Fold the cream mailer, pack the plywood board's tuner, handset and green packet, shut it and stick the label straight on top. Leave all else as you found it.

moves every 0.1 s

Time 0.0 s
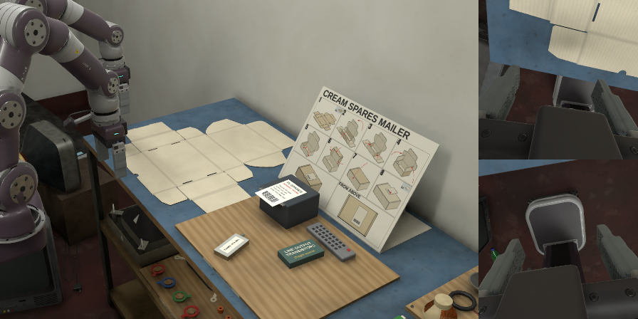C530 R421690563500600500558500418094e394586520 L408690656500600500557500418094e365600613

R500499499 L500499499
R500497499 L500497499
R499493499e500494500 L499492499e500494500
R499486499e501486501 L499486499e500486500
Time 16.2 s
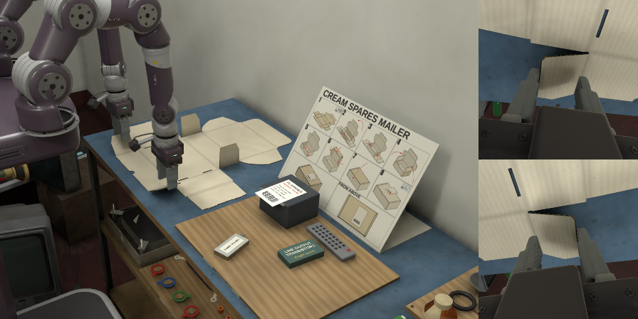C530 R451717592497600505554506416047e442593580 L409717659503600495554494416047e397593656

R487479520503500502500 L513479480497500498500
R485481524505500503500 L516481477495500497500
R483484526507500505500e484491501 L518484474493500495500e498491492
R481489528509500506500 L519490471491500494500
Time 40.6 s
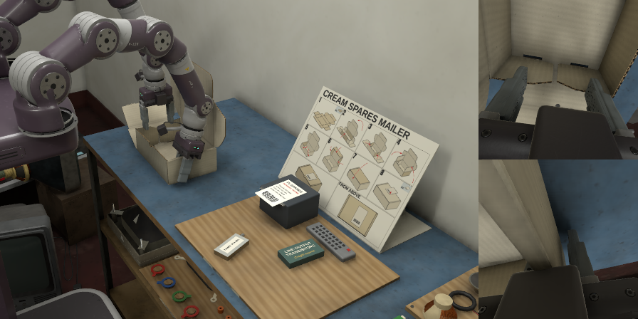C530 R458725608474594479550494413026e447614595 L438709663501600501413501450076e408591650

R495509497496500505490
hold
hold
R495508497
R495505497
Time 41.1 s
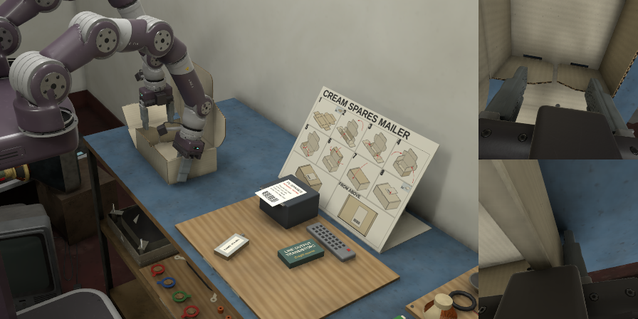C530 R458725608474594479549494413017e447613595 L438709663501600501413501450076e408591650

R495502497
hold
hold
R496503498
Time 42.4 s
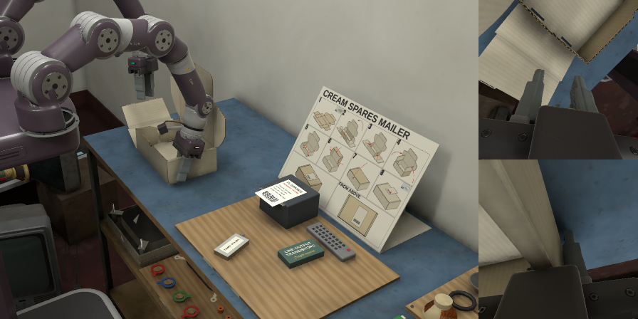C530 R458725607472594478549494413016e447613595 L426688674503598481459483410030e392576661

L461502541489471503500
L462510540489471503500
L465519537489470504500
L474534529489470504500
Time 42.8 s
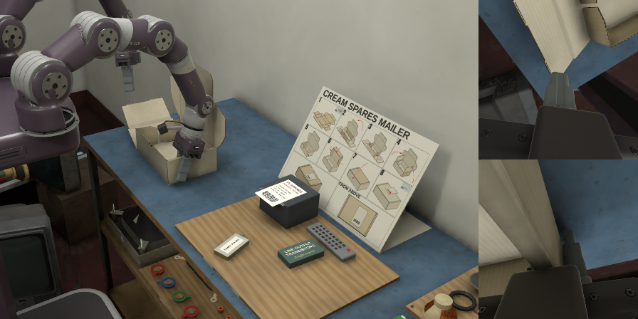C530 R458725607472594478549494413016e447613595 L412691689509594469494469405000e381582677

L483547520490470504500
L490555511490470503500
L495555505491471503500
L498535501494481502500
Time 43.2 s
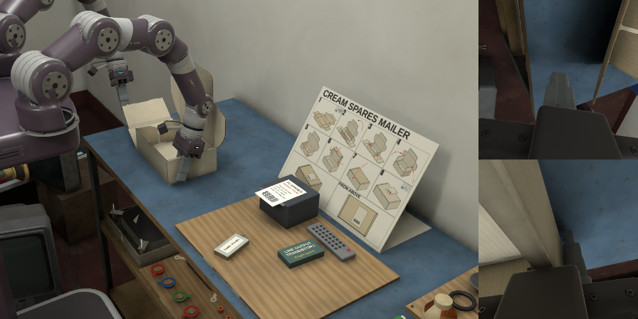C530 R458725608472594478549494413016e447613595 L406713697521589459540454420000e377603689

L499513500
hold
L500500499
hold
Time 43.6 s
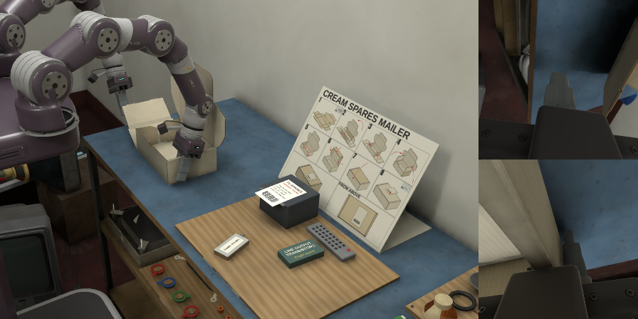C530 R458725608472594478549494413016e447613595 L405716697523588459545453424000e376606690

hold
L501500500
hold
L501500499
hold
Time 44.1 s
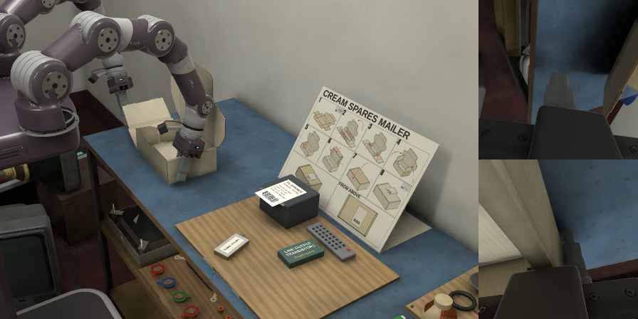C530 R458725608472594478549494413016e447613595 L406717697523588459545453424000e376606690

hold
hold
L508490488500500500510
L516480476501500500520
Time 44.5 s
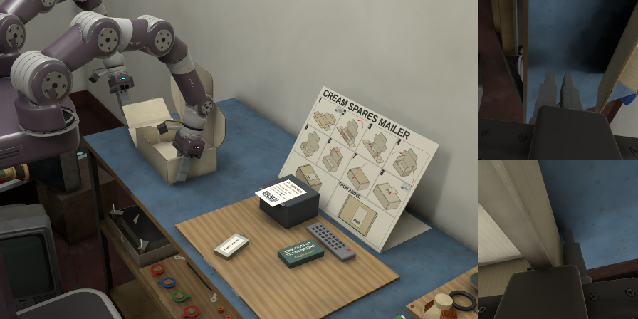C530 R458725608472593478549494413017e447613595 L408714694524588459545453424020e377604689

L518473473
L516471473500500500525
L517473472498500499500
L519476468497500499523
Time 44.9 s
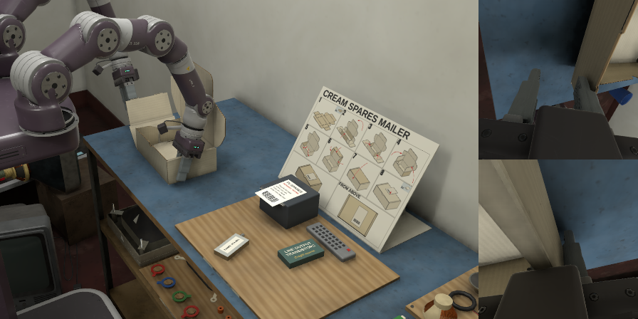C530 R458725608472593478549494413017e447613595 L415703682524588459545452424060e382592681

L520481466497500499500
L521487465498500499512
L521496465
L520505466
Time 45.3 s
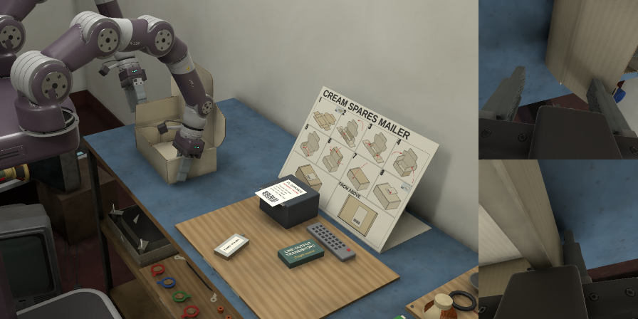C530 R458725608472593478549494413017e447613595 L424699668525587458544451425080e388586672

L518515469498501502500
L516523471496500505500
L513526478497500509500
R497504497497499504500 L509525485500501512490
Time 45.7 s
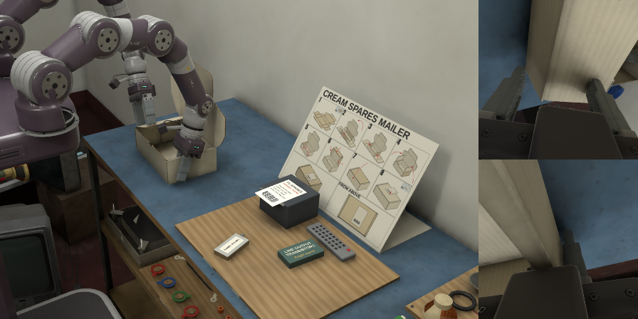C530 R458725608472593478549494413017e447613595 L430708657516588455549453427080e397594667

L504520492503502516500
L500515498507503520490
L498513502510505521500
L498513503512506521492
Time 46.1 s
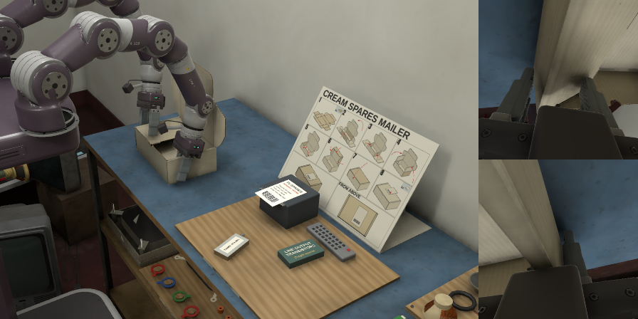C530 R458725608472593478549494413016e447613595 L430714656493592462555472421060e406600662

L497515504513507521500
L497516506514507519485
L496516507512505513500
L495513508509502507500
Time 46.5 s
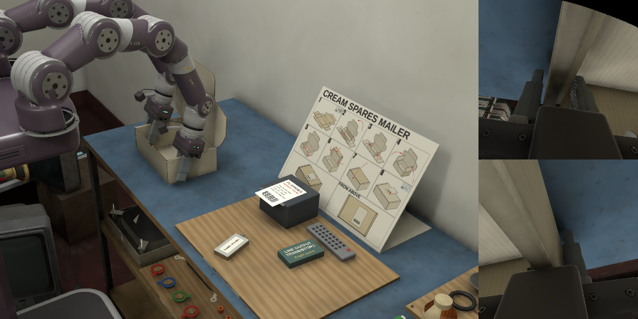C530 R458725608472593478549494413016e447613595 L429721659465592482551502414038e413610654

L495507506
L498503502
hold
hold
R497496499498499504520 L498503503502501501471
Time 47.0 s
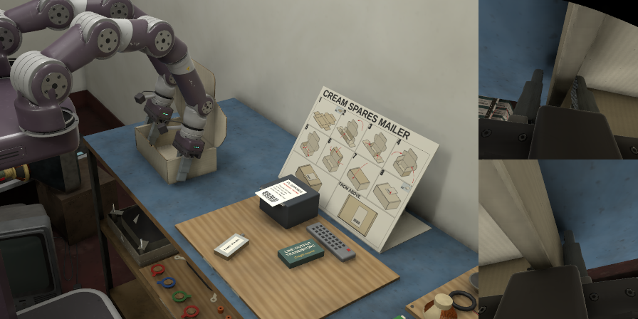C530 R458725608472593478549494413016e447613595 L428722660464592483551504414038e414612654

R498488500499499503500 L497504503503501501500
R499480501502500499500 L497508503502500501500
R499477501506500493500 L496513501
R500475501509499489500 L496516499
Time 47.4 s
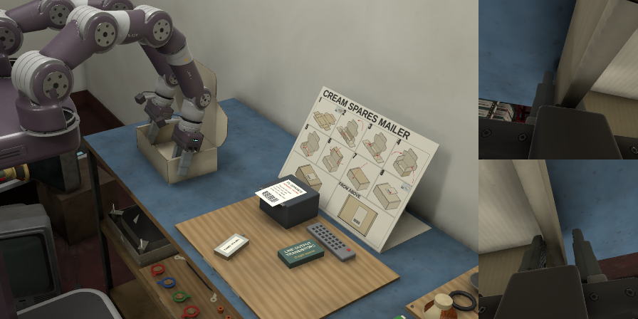C530 R458718608476595482550496413036e446604594 L429723661465592484550504414015e413613654

R501475501509499489500 L496519499502500502497
R503476502509500489500 L495518499
R503476503509500488500 L495514498502500503510
R502476502509500488500
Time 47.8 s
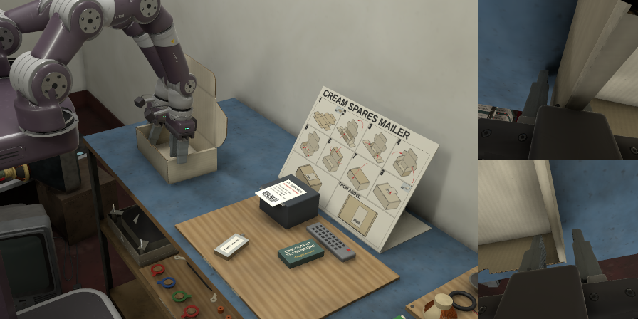C530 R458708609494600495550499413036e440589590 L429725662467593487550505414026e414614654

R501478502508500489500 L494509496499500505504
R501486501505500493500 L494506496
R501494501 L494503496
L494502496
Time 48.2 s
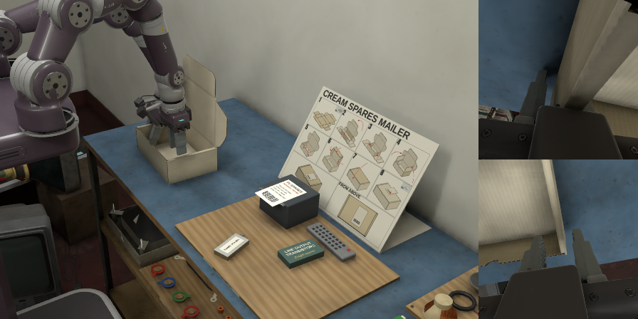C530 R459702609505600503550500413036e435582587 L429725662467593487551506414030e414614654

hold
hold
L495504496
R501499495500499500500 L496501496499501502506
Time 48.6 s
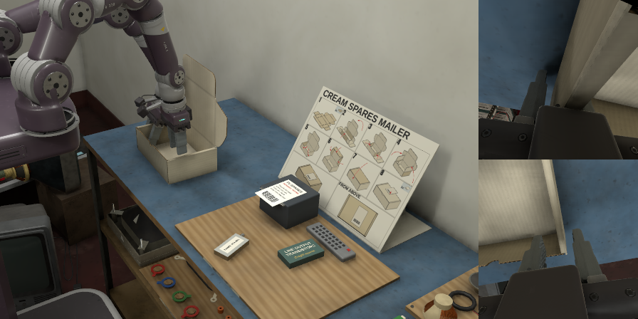C530 R459702609505600503550500413036e435582587 L429725662466593487551507414030e414614654

R509497476499497500500 L498483497503501493500
R518494454499495501500 L499463498507501482500
R522491441499493501500 L498448499509503476500
R523492439499493501500 L490448501509504477500
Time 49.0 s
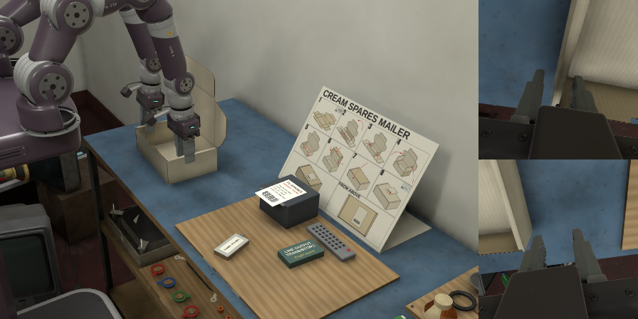C530 R466699591503600503557500418036e441578577 L428709661492600498549502413036e408593652

R523494440499493500500 L477457506506507483500
R523497441499493500500 L465467510504509488500
R524499441498493500500e509500477 L456476512502511493500e469469513
R524500441498493500534 L451482512501511497500
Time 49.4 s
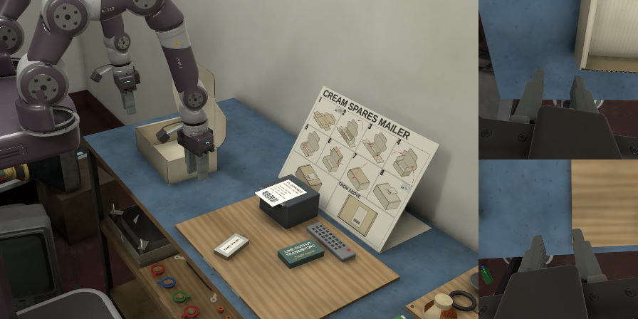C530 R475698569502600502564501423036e448577560 L416697665508600503539499408036e394573653

R524500439499493500500e519502461 L448485513500511499500
R523501439499493500500e517505461 L447487510500512499500e469496501
R523501440498493500500 L447487510500512499500
R525501440497493500500 L448486512500512498500
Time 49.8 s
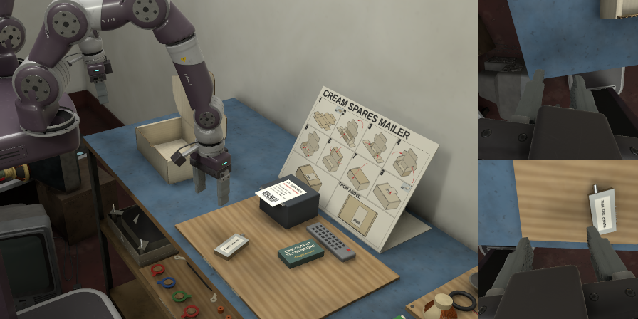C530 R486699541501600502573501431070e454579543 L392690671512599502521499402036e374567655

R524501440497493501500 L449487511500512498500
R522500444498493500500 L453487510501511499500
R514500464e505507483 L470492506e475498491
R505500486 L488498502500502501500e491500496
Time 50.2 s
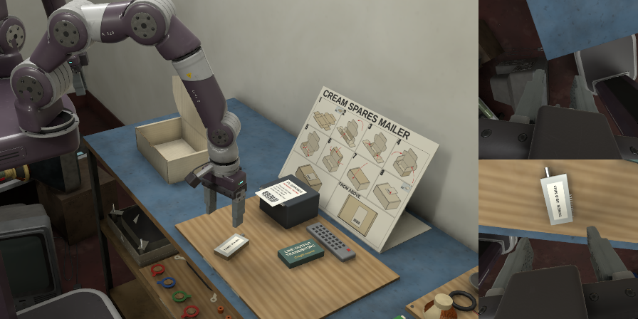C530 R493699522500600501578501437070e457583530 L377685674515599502509500400036e356565650

Le500500502
R500499501499500500500
hold
hold
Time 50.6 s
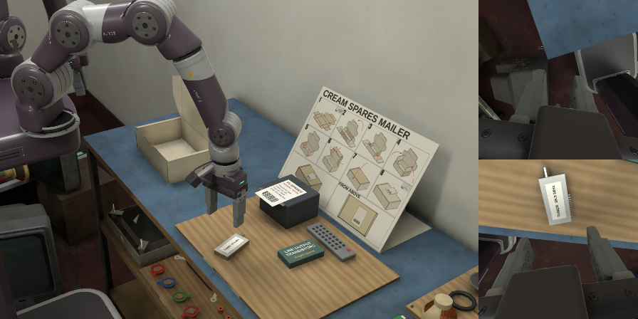C530 R493699523500600500578500437070e457583530 L377686675514599501509500400036e356565650

hold
hold
L498499501
R498499500
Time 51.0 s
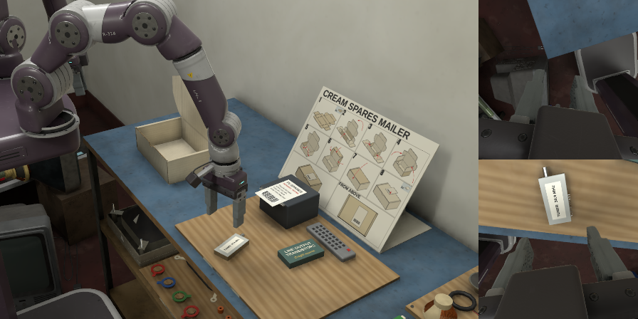C530 R493699522500600500578500437070e457583530 L376686675514599501509500400036e356565651

hold
hold
hold
R506520508
R512542515
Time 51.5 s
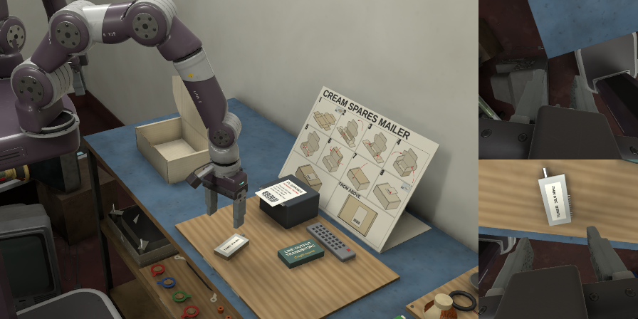C530 R493700523500600500578500437070e459586530 L376686675514599501509500400036e356565651

R510555513
R505554506
R500539502
R498521500
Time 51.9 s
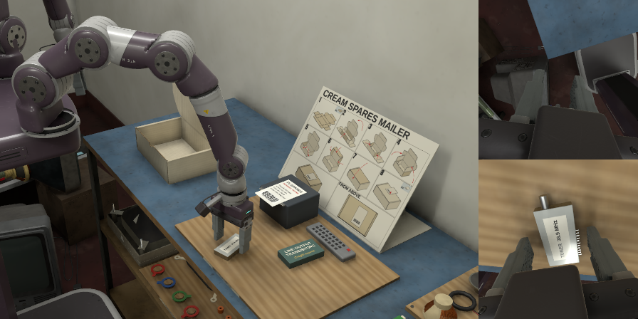C530 R497723527499600500578501437070e466604532 L377686675514599501509500400036e356565651

R499508500
hold
hold
R499499500500500500460
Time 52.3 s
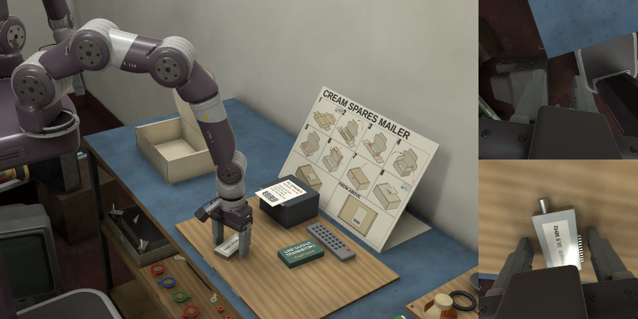C530 R497725527500600500578500437070e466606532 L376686675514599501509500400036e356565651

R499499500500500500460
R499499500500500500460
R499499500500500499490
R499499500500500499490
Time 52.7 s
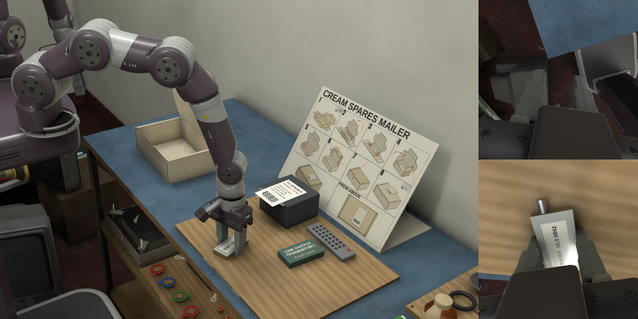C530 R497725527500600500578500437043e466606532 L376686675514599501509500400036e356565651

R499499500500500500490
hold
hold
hold
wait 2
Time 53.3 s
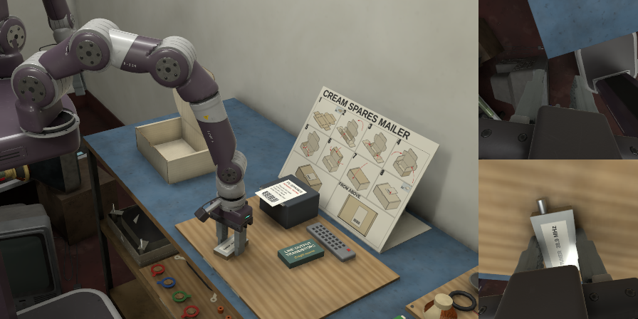C530 R497725527500600500578500437043e466606532 L376686675514599501509500400036e356565651

R499474500
R499450501
R495440509500501500500
R491446521500502501500
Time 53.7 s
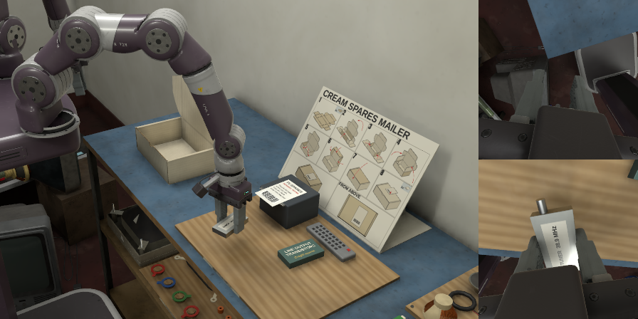C530 R496710528501600500577499437043e462592533 L376686675513599501509500400036e356565651

R486461536500504501500
R481478548500505501500 L499500501
R478490555501505501500
R477495557501506500500
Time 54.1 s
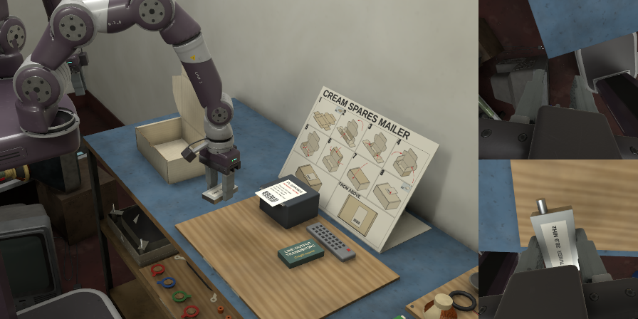C530 R489698550500600499572499431043e456581546 L376686675513599501509500400036e356565651

R477497557501506500500
R477497557501506500500
R476498557501506501500
R476498558501506501500
